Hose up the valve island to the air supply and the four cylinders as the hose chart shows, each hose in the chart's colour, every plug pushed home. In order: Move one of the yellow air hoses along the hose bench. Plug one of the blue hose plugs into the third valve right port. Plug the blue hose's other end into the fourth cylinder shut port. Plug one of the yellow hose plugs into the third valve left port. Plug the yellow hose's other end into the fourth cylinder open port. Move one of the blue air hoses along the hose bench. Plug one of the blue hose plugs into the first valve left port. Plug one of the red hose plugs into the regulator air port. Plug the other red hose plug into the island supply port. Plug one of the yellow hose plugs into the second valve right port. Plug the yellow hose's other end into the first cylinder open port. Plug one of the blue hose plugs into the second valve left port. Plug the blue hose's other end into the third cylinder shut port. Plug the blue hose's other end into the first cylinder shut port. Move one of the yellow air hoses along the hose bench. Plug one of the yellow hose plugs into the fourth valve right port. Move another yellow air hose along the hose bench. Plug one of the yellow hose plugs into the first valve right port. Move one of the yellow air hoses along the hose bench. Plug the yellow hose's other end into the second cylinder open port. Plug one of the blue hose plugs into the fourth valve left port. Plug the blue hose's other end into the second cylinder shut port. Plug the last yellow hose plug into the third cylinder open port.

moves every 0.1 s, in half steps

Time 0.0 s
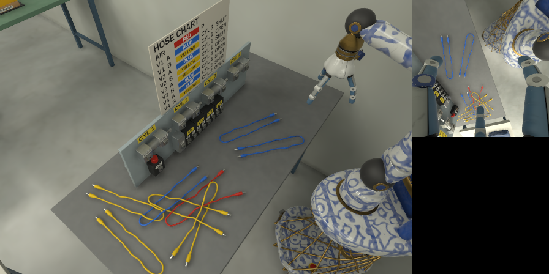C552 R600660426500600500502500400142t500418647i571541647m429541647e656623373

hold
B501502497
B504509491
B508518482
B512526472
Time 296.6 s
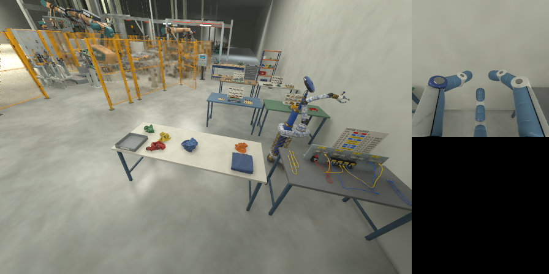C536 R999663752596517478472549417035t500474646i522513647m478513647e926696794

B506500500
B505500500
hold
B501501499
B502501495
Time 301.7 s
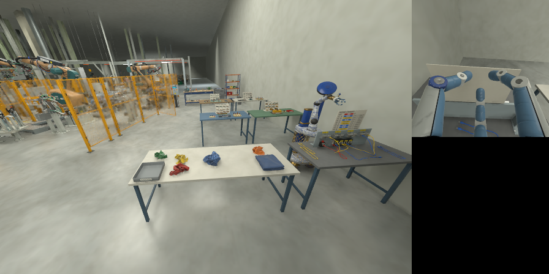C526 R999630772505520402409540504035t500474646i522513647m478513647e999661901

R499550507512490547500
R501568508516482561500
R499580510521478571500
R498588511522472578500
R501592511523468581500
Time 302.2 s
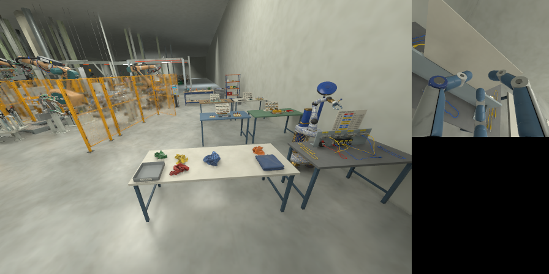C526 R999652774505539408404477485035t500474646i522513647m478513647e999662905

R499592510524464579500
R499592510524460576500
R498594511524454576500
R498592511524452573500
R499592510525448569500
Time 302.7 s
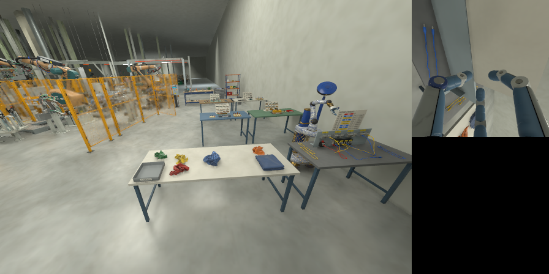C526 R999678778504561421455430444035t500474646i522513647m478513647e998662906

R499592510524446566500
R499594510524442566500
R501592511526438562500
R499594510525434559500
R499594510524432555500
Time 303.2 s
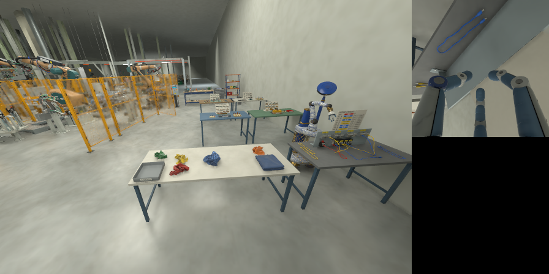C526 R999705781503579439537442427035t500474646i522513647m478513647e989660900

R499590510523434549500
R499584510523434544500
R501572508519442536500
R499558507516454527500
R499540504511466518500
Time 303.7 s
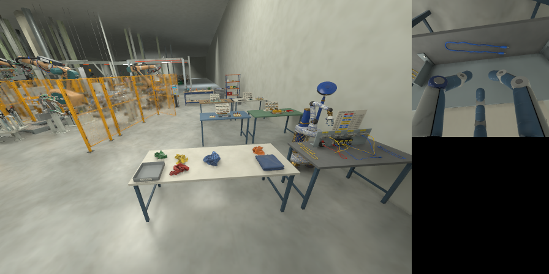C526 R999725784502590456585475453035t500474646i522513647m478513647e985657890

R500524503506478511500
R500512503503490505500
hold
hold
hold
R505506494502492504500
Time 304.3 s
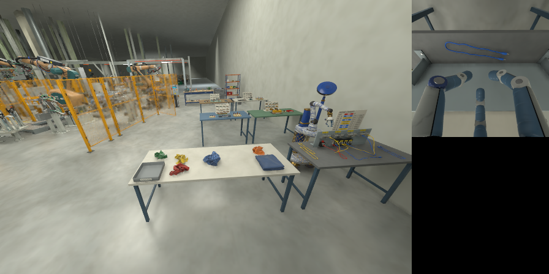C526 R999727784502591458589479459035t500474646i522513647m478513647e985657888

R511518488503482508500
R521532479507468514500
R529542472510454519500
R540556463514438523500
R547568456516424527500
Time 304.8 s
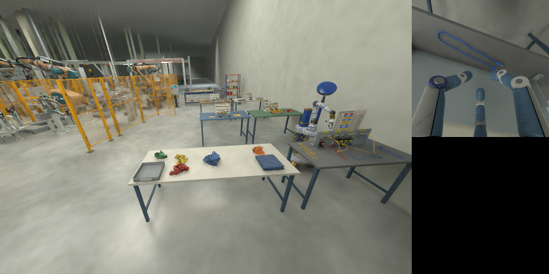C526 R999738778502594467600496493035t500474646i522513647m478513647e991654874

R550572451517416526500
R552576452517414523500
R552578450517412520500
R552576450518410516500
R552578450519410511500
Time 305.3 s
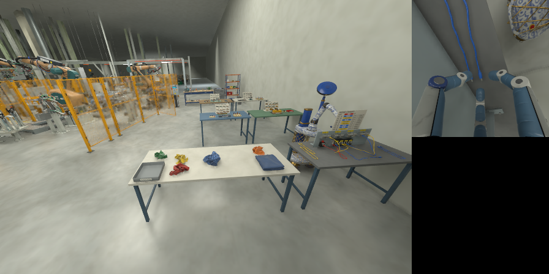C526 R999758765500599486572510569035t500474646i522513647m478513647e999658845

R548578454518416507500
R541574462513428503500
R533568468510442501500
R523556480507460501500
R513546488504476498500
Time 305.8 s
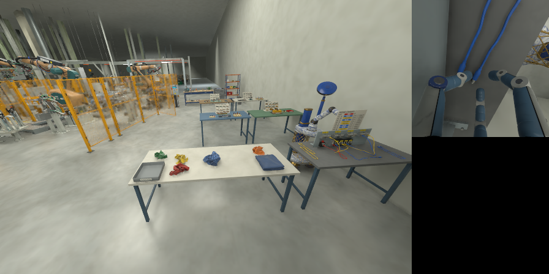C526 R999778756499600500518501598035t500474646i522513647m478513647e999671823

R505530494501490498500
R501518498
R500506500498500499500
R500500500
hold
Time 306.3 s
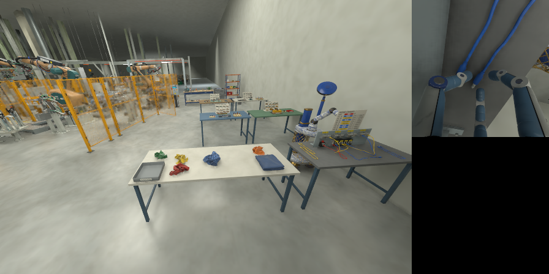C526 R999782755500600500514500599035t500474646i522513647m478513647e999673820

hold
R503506503500502500500
R506514505500504500500
R506522505500504500500
R505524504500504500500
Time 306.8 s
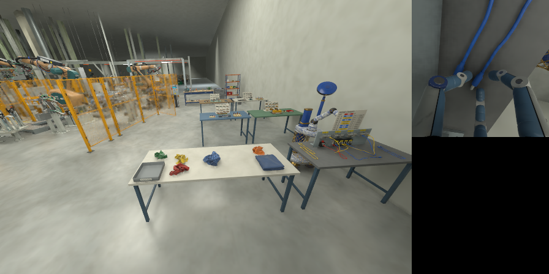C526 R999786756500600500516500599035t500474646i522513647m478513647e999674819

R503520503
R502514501
R500508500
hold
Rm500501500
hold
Rt500502500i498499500m502499500
Rt500504500i496498500m504498500
hold
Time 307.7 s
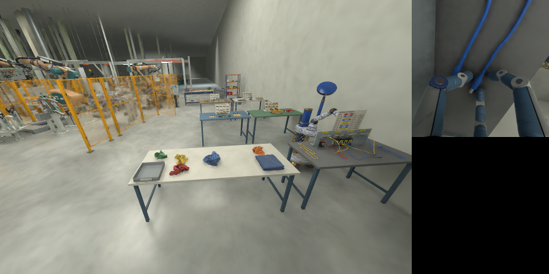C526 R999788756500600500517500599032t500476646i521512646m479512646e999675818

R501508498t500504500i497498500m504498500
Rt500504500i497498500m504498500
Ri497498501
Rt500503501m503498501
Rt500503501i497498501m503498501
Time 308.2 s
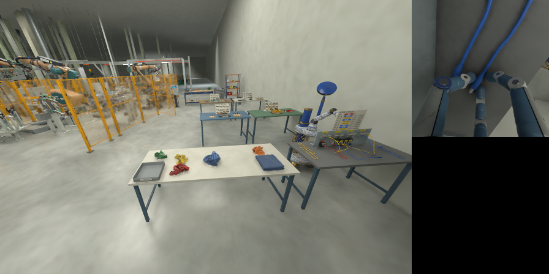C526 R999788756500600500517500599022t500481646i517510646m484510646e999675818

R500510500t500504500i496498500m504498500
Rt500499500i496497500m500499500
R499514502i496497500
R499516502i496497500
R500516500t500504499i495497498m506497498
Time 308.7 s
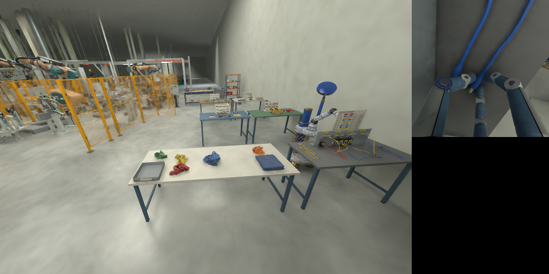C526 R999788756500600500517500599017t500482646i512507646m484509646e999675818

Rt500514494i485491491m517490491
R500516500t500522489i476486482m527485482
Rt500523487i475484479m525484480
Rt500522488i478484481m519485484
hold
R500512506
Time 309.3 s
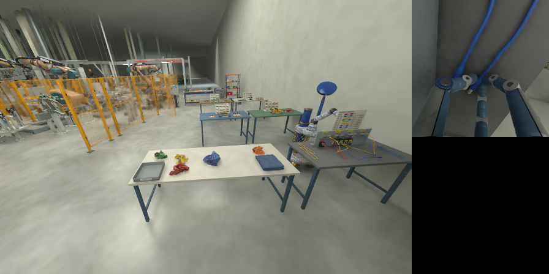C526 R999789755500600499517501599006t500485645i507506644m495507642e999675818

R500504506
R500494506
R500484503
R500476500t500520489i480486484m516487487
R500472500t500515492i485489489m511490492
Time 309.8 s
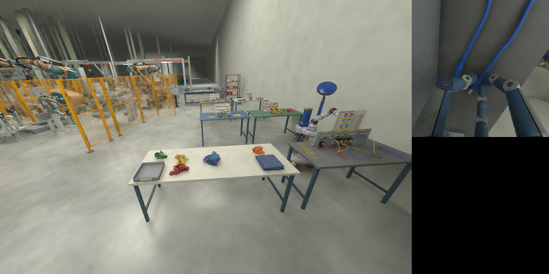C526 R999785756500600500517500599006t500485645i507506644m495507642e999674820

R500470500
R500470500
R500476500m511489491
R500486500
hold
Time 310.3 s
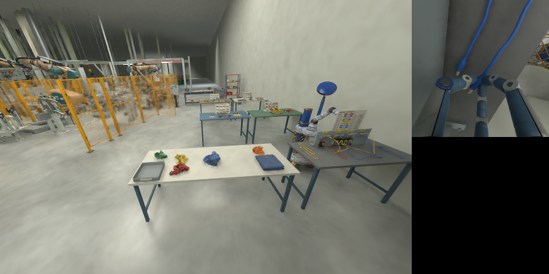C526 R999779756500600500517500599006t500484645i507506644m495507643e999671822

hold
hold
R500494500
R500484503
R499472507500502500500
R496460510500506500500
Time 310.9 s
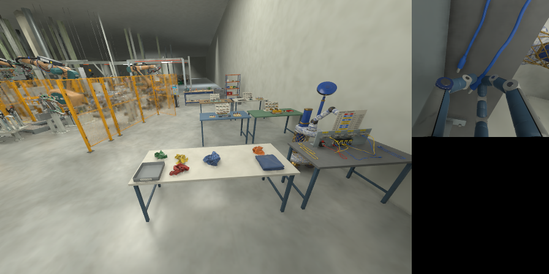C526 R999774757500600500518500598006t500484645i507506644m495507643e999670824

R491442513497514500500
R487428515496524499500
R484416518496536499500t500517491i484488488m512489490
R479410518494544500500t500519490i481487485m515487488
R476406519493550499500t500521488i479485482m517486485
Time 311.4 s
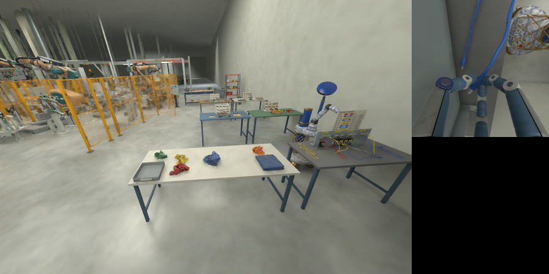C526 R999753761500600494547505588006t500484645i507506644m495507642e999661837

R473404519493554496500t500523487i478485481m518485484
R473404519493554496500
R473404519493556496500i478485482
R474404520492556493500
R473402519491554492500
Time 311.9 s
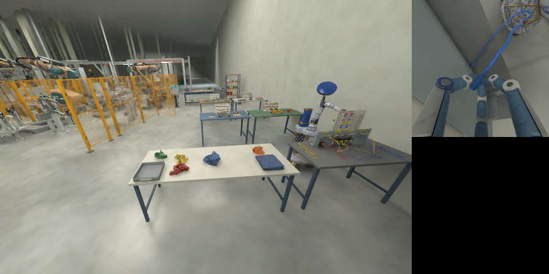C526 R999726767501599485585507552006t500485645i506506644m495507642e999655853

R474402517491548492500
R476400516488544492500
R474398515484534494500
R474394515480524493500
R477390514476514495500
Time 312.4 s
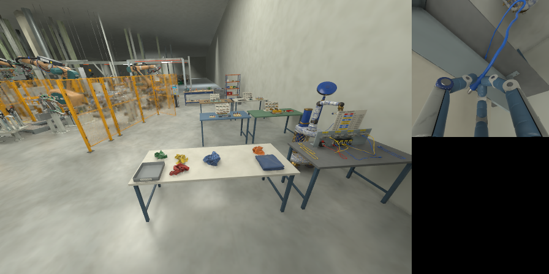C526 R999698771502595469598505521005t500485645i506506644m495507642e998653866

R478390513471506496500
R478390510469502499500e463504539
R478390510469500499500
R478390510469500499500t500520489i481486485m515487488
R477390512467500498500t500522487i479485482m518485485
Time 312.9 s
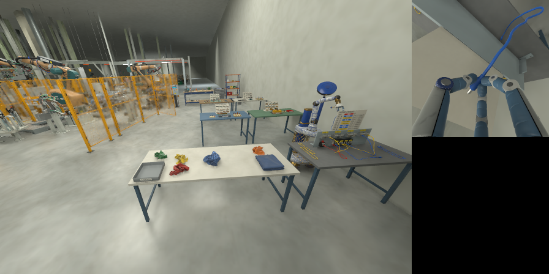C526 R999667773503582442598509517006t500485645i506506644m495507642e990654876

R478390510467500498500
R477390509467500498500
R479394509469500499500
R481398510469500499500
R482412508473500500500
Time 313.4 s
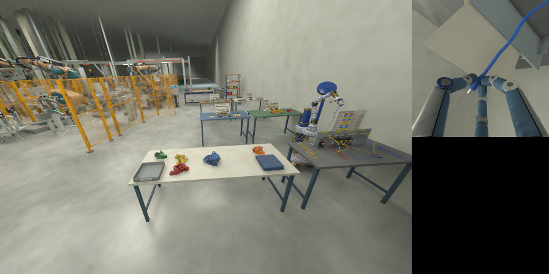C526 R999640775504563423598512514005t500485645i506506644m495507642e987655881

R485428505479500500500
R490450502484500500500
R496470502490500499500
R499484502
hold
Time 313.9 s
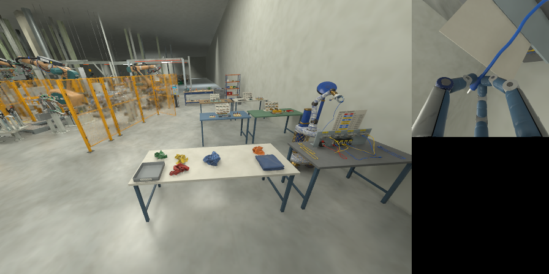C526 R999627776504553416598513513005t500485645i506506644m495507642e988655880

hold
hold
hold
B499500502
B497500508
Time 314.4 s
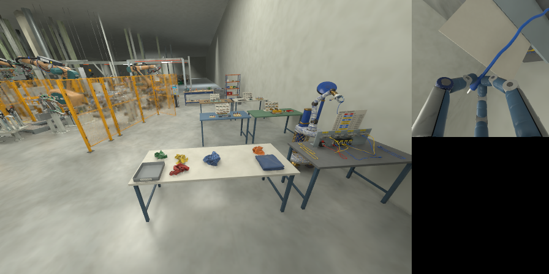C526 R999627777504553416598513513005t500485645i506506644m495507642e988655881

B495499515
B493498521
B490498528
Ri480486484m516486487 B488498534
Rt500516492i487489490m510490493 B486497541
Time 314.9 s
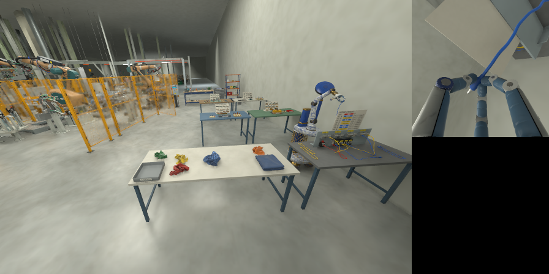C526 R999627783513553416596513523006t500485645i506506644m495507642e987655884

B484496547
B482496553
Rt500517491m510489492 B481495557
R500500500 B479495562
B477495566
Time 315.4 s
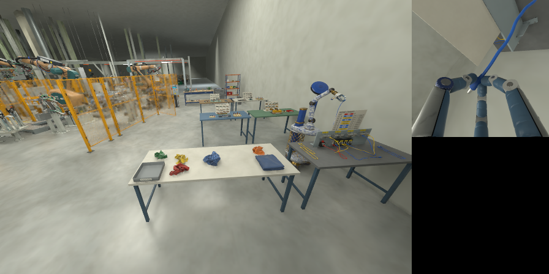C526 R999627796529553420590513541006t500484646i507506644m495507643e984655891

B476494571
B475493575
B474493577
B473493580
B472493581
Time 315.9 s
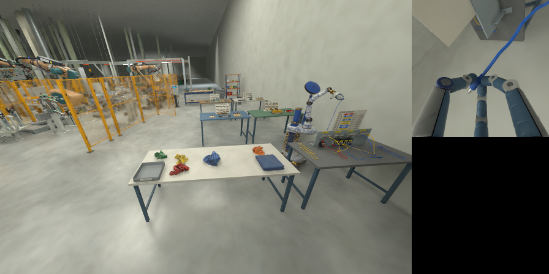C526 R999627826552553433573513567006t500484646i507506644m495507643e977655899

B471493583
B472493584
B472493584
B471492584
Ri486489489m510490492 B471492583
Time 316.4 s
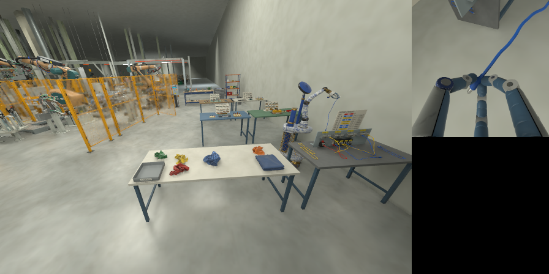C526 R999627860570553453548513587006t500484646i507506644m495507643e967655906

B473493581
B473494580
B474494576
B474493575
B476494570
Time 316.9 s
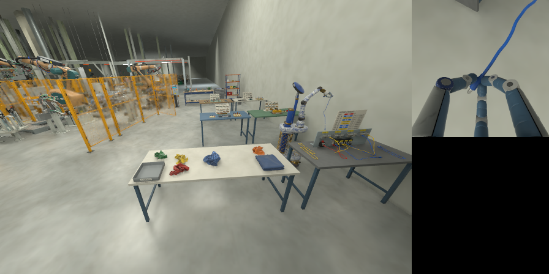C526 R999627892581553476520513597006t500484646i507506644m495507643e956655910

B477494567
B479495562
B480496558
B483496552
B484496547
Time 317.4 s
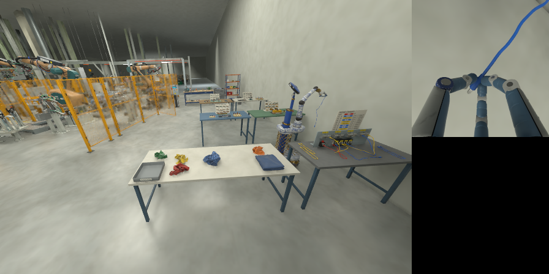C526 R999627916584553494498513599006t500484646i507506644m495507643e948655910

B486497541
B488497535
B490498528
B492499522
B495499515
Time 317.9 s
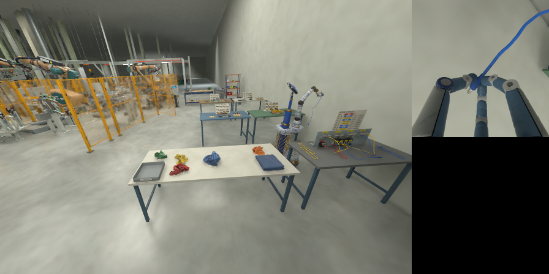C526 R999627927585553504487513598006t500484646i507506644m495507643e943655909

B497499508
hold
B497500500
B494500500
B490500500
